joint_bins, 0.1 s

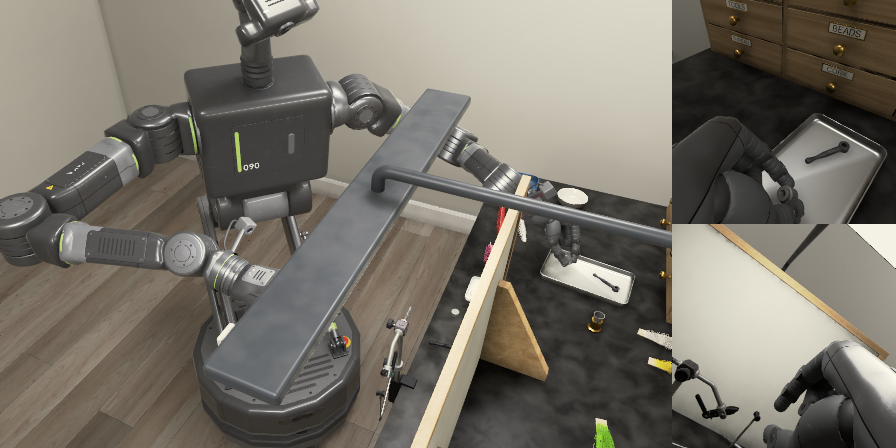R joints 96 49 -86 109 -136 21 -133, 593 -49 953, 43 48 -77, 57 52 64, 5, tips 15 32 125, 16 61 126, 7 44 75, -10 40 66, -22 39 59. L joints 0 58 15 115 15 -86 118, 456 569 791, 60 6 -80, 11 -99 0, 3, tips 16 -34 124, 16 -58 126, 7 -45 62, -10 -43 56, -22 -42 51. Torso joints 172. Camera 1148 -219 1597, -74 27 -61, 34 94 0

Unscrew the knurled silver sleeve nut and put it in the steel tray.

128 128 128 128 128 128 128 13 128 128 128 128 128 128 128 128 128 128 128 128 128 128 128 129 127 127 127 127 129 128 0 128 128 128 128 128 128 128 128 128 128 128 128 128 128 128 128
